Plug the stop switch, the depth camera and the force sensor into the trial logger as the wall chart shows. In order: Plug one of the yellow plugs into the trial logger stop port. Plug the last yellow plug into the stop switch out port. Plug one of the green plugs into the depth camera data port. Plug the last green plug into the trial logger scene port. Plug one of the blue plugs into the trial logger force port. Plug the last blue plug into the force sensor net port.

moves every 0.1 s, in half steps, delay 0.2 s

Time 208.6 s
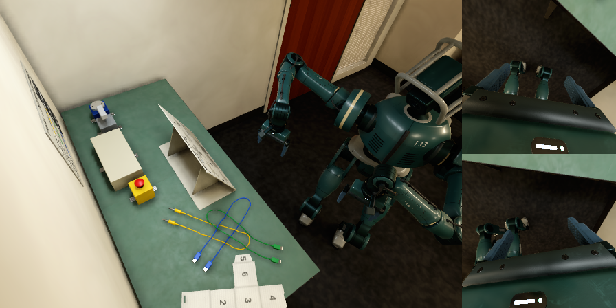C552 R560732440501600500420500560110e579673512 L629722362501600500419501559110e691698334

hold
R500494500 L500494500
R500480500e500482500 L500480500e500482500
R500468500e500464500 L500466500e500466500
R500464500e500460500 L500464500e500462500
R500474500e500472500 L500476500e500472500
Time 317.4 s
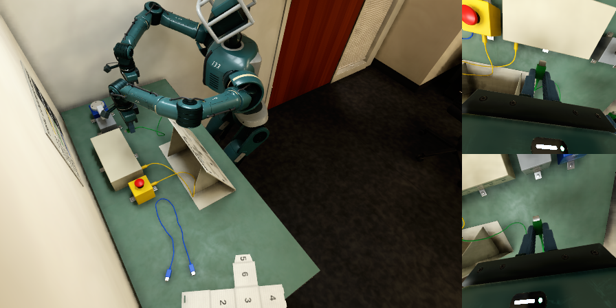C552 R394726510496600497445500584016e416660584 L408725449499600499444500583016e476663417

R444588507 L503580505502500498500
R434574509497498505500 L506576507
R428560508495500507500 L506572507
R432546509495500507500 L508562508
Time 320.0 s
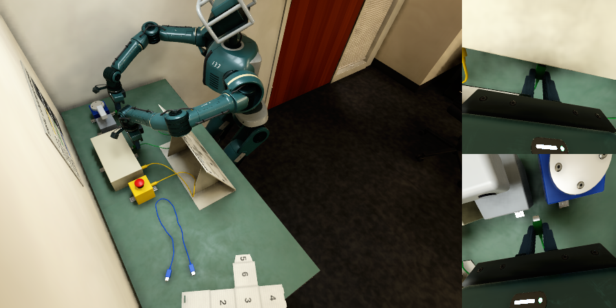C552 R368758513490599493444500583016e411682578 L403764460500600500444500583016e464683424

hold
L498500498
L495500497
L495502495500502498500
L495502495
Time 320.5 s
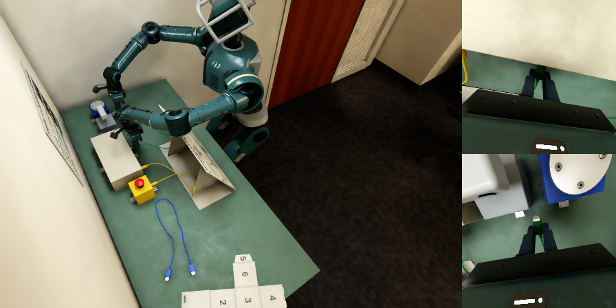C552 R368758513490599493444500583016e411682578 L402764459500600500444500583016e464683425

L495500495
L495500495
L493500495
L490500494
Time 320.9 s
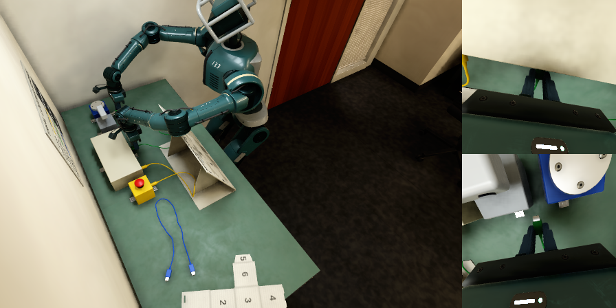C552 R368758513490599493444500583016e411682578 L401764458501600500444500583016e463684425

L490500492
L488500492
L488500491
L485500489
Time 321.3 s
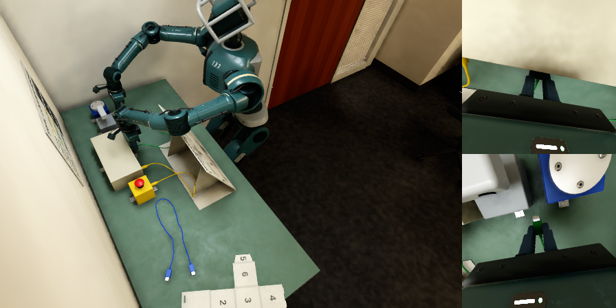C552 R368758513490599493444500583016e411682578 L401764458501600500445501583016e463684426

L485500489
L486500491
L483500489
L480502486
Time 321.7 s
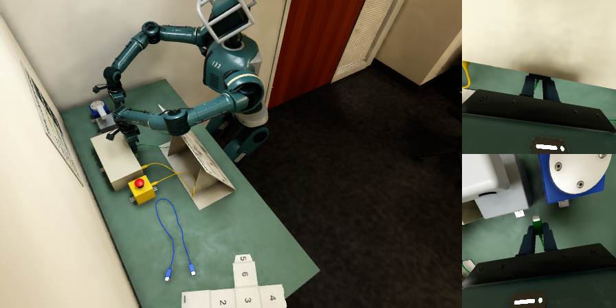C552 R368758513490599493444500583016e411682578 L400764458502600501444501583016e462685427

L480502484
L498502498498500502500
L498502498499500504500
hold
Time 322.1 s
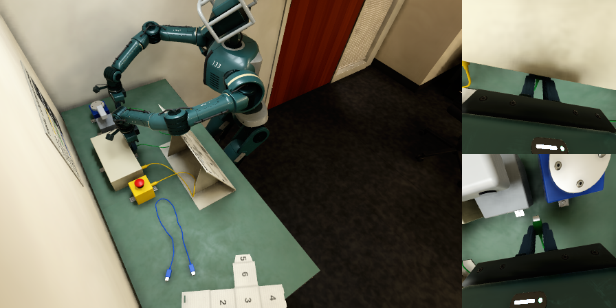C552 R369758513490599493444500583016e411682578 L400764458503600501444501583016e462685427

hold
hold
hold
L500500498499500504500
L502500500
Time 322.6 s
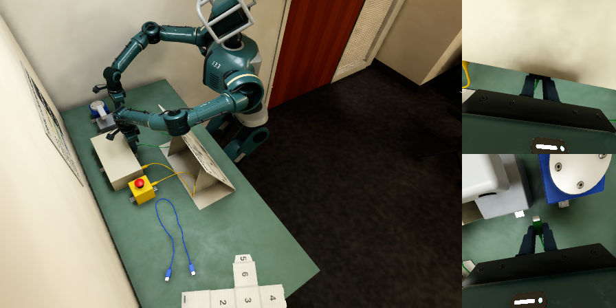C552 R368758513490599493444500583016e411682578 L400764458502600501444500583016e462685426

hold
hold
hold
R506504490
R512508479
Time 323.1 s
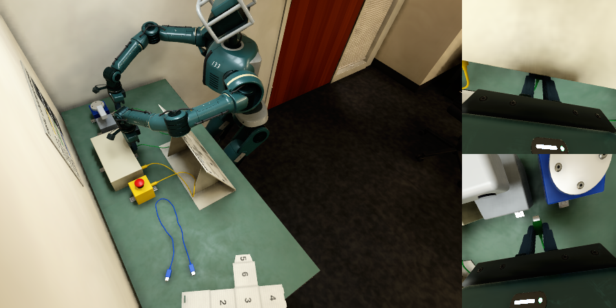C552 R368758513490599493444500583016e411682578 L400764458500600500444500583016e463685426

R518510469
R519512467
R518516469
R515516474
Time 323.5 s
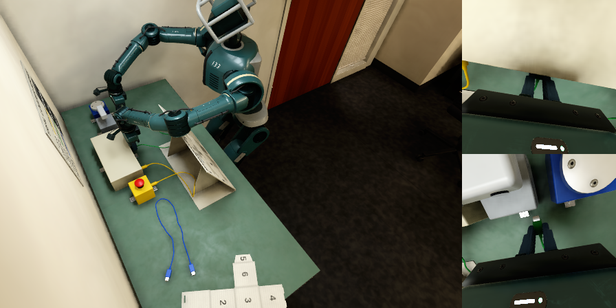C552 R370760509490599493444500583016e411683576 L400764458500600500444500583016e463685426

R512516479
R507514484
R501510487
R496504493
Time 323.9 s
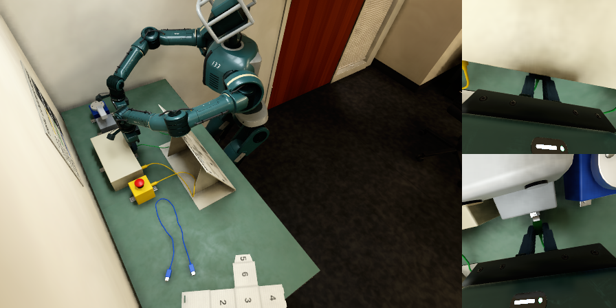C552 R373763503490599493444500583016e412685571 L400764458500600500444500583016e463685426

R497500497
hold
hold
R500500500
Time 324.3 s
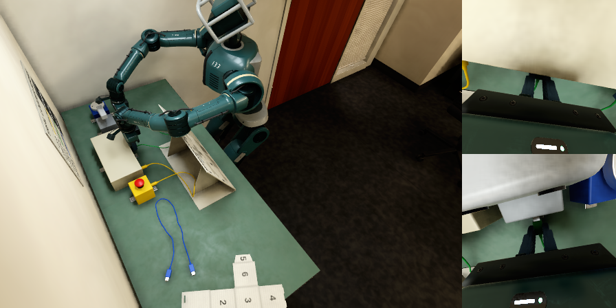C552 R373765502490599493444500583016e412686569 L400764458500600500444500583016e463685426

R498500498
R495500495
R495500495
R493500497
R493500497
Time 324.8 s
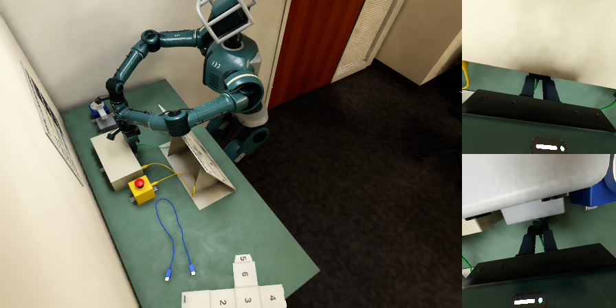C552 R372765501490599493444500583016e412687568 L400764458500600500444500583016e463685426

R493498495
R490500494
R490500492
R490502492498500500500
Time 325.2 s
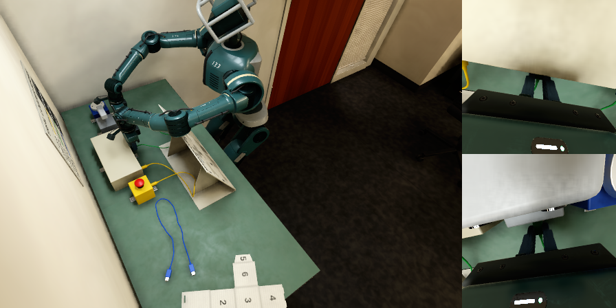C552 R371765501490599494444500583016e412687567 L400764458500600500444499583016e463685426

R490502490 L502500502
R488502491
R490502490
R490502490
